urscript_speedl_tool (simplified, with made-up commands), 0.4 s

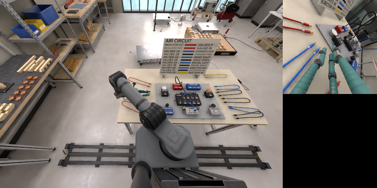R 68 783 518, 84 43 32, 41 -90 15, 24. Base. Head 0 57. Camera 841, 0 84 54, 100 0 0

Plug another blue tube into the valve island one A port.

speedl(in_tool([0.031, -0.023, 0.010, 0.09, -0.03, 0.01]), a=5)
rq_move(206)
set_base([0.000, 0.000, 0.000])
set_head([0.00, 0.00])
